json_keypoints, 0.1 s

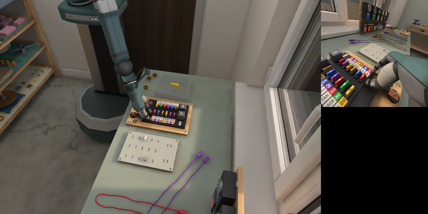R 520 466 744, -9 46 -88, 98 18 0, 14, tips 15 25 125, 15 66 125, 6 43 74. Base. Camera 1184 657 1533, -67 -14 -73, -20 98 -1
{"arm": {"points": [529.8, 410.4, 849.9, 502.6, 462.5, 743.8, 536.4, 468.8, 743.8], "thumb": [14.7, 25.3, 124.8], "index": [15.1, 66.1, 125.3], "middle": [6.0, 43.4, 73.8]}, "base": [0.0, 0.0, 0.000]}

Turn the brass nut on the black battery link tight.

{"arm": {"points": [510.7, 379.2, 850.7, 486.4, 432.0, 744.6, 516.4, 437.1, 744.6], "thumb": [15.7, 28.3, 123.8], "index": [15.4, 66.5, 125.3], "middle": [5.8, 43.5, 73.1]}}
